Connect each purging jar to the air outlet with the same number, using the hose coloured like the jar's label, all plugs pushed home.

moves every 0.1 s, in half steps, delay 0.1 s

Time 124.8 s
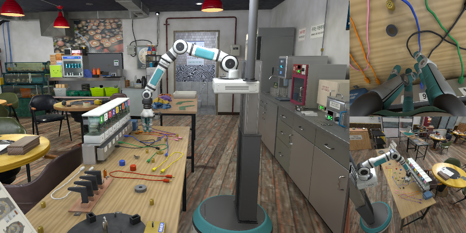C512 R449626733500600500405500470028t500522632i526496654m513519654r490518652l474498655e510481731

Rt500483511i502496459m502502459r494505460l499494460
Ri508495468m504506469r496507471l493494466
Rt500486509l491495482
Rt500492504m503505496r498504497
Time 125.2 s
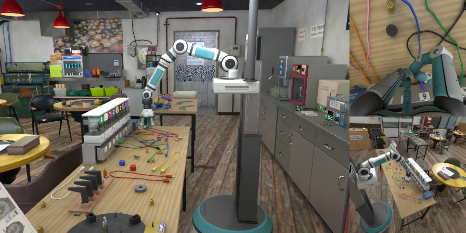C512 R449626733500600500405500470018t500508642i521494615m513517615r487517615l480494616e510481731

Ri502499498m502503497r498503497l497499498
Rt500495501i492502502m501502497r499502497l508503502
Rt500483505l508503503
Rt500483505l508503502
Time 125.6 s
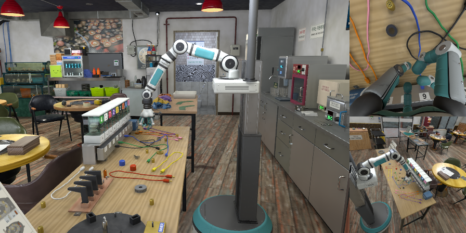C512 R449626733500600500405500470020t500499646i522493611m516522609r484522609l478493611e510481731

Rt500483504i492503502l508502502
Rt500483503i492503501l508502501
Rt500483502i492503501l508503501
Rt500483501i492503501l508503501
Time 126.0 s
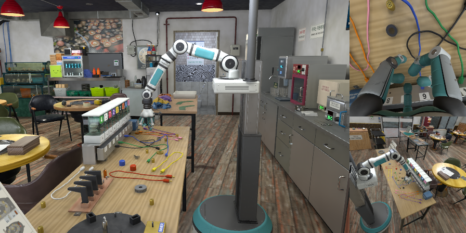C512 R449626733500600500405500470034t500480651i514496613m516522608r484522609l487495613e510481731

Rt500490499i494502502l506502502
Rt500497498i496501503l504501504
Rt500503497i498500504l502500505
Rt500506496i498500505l501500505
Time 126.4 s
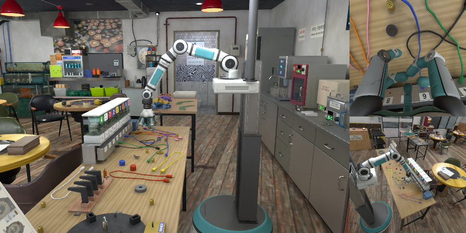C512 R449626733500600500405500470044t500464651i508498618m516522608r484522609l493498617e510481731

Rt500507496i499500505l500500506
Rt500506496i500499505l499499506
R502492501i502499506l498499506
R505464503t500501499i502499506l498499506
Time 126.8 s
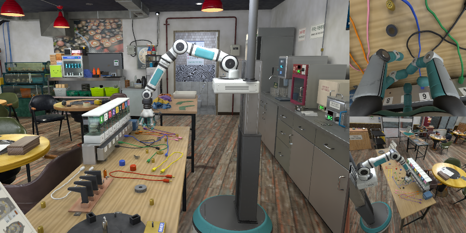C512 R449626733500600500405500470038t500473646i508497625m516522608r484522609l492498625e510481731

R509436502i503499506l497499506
R527434501i503499506l497499506
R545448498i503499506l497499506
R555458497i503499506l497499506
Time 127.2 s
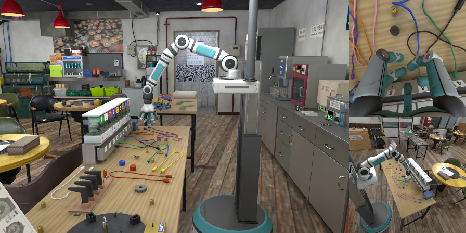C512 R452616733499600500405499470038t500473645i511496632m516522608r484522609l489496631e514471731

R555464497i504499505l496499506
R535478498i504499505l496499505
Ri505498505l495498505
Ri505498505l495498505
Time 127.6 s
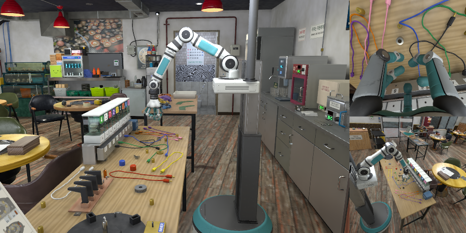C512 R462609732499600500405499470038t500473645i515495639m516522608r484522609l485495639e519461731

Ri505498505l495498505
R503498503i505499504l495499505 B500499500
Ri503499503 B500491500
Rt500499501 B499476500
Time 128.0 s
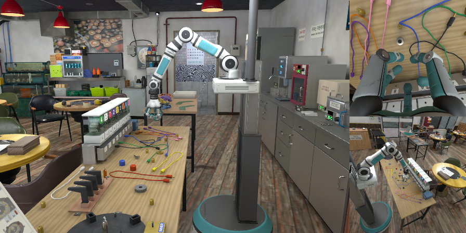C512 R462609733500600500405500470038t500473645i522493645m516522608r484522609l478493646e520461732

Rt500498501 B499461500
B499452500
B499449500
B498452499
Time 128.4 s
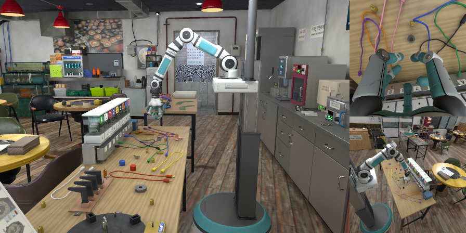C512 R464609748500600500405500470039t500472646i523492647m516522608r484522609l477493647e521461746

R502498493500500500500 B499462499
B499478500
hold
hold
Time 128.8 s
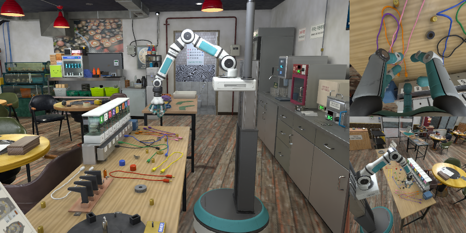C512 R466609766500600499405499470039t500471646i523492647m516522608r484522609l477493647e524461763

hold
hold
hold
hold
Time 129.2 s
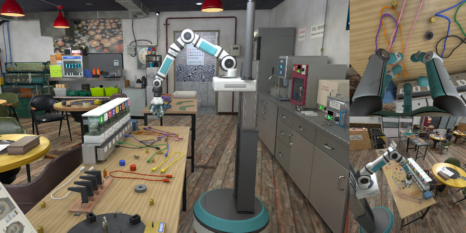C512 R466609763500600500405500470039t500471646i523492647m516522608r484522609l477493647e524461762

hold
hold
hold
hold
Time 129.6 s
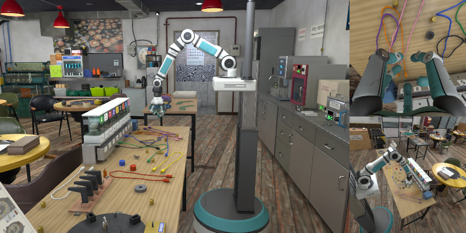C512 R466609764500600500405500470039t500471646i523492647m516522608r484522609l477493647e524461762

R497492526500498500500
R491484548499494498500
R488486551501482496500
R490494544504470493500
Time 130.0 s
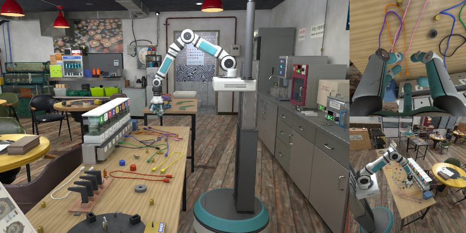C512 R465607769500600500405500468039t500471646i523492647m516522608r484522609l477493647e524461765

R491498540506464492500
R492498538504464493500
R492496538504464493500
R493496540506466492500
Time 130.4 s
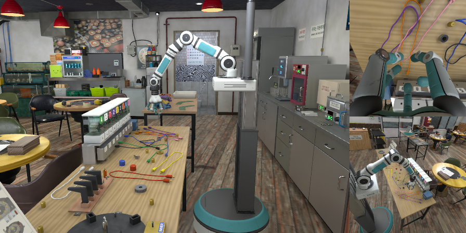C512 R462607778506600503416507445039t500471646i523492647m516522608r484522609l477493647e522464769

R493498540509466493500
R492498538507464494500
R492498538507464494500
R492498538509464495500
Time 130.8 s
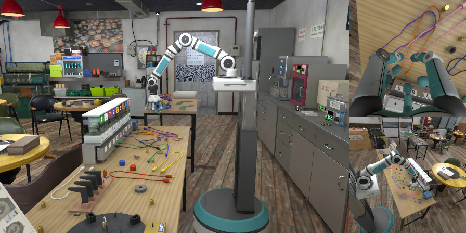C512 R460606786509599510435514426039t500471646i523492647m516522608r484522609l477493647e521467771

R492498538509464495500
R492498538509466495500
R492498538510466497500
R494500537510464497500
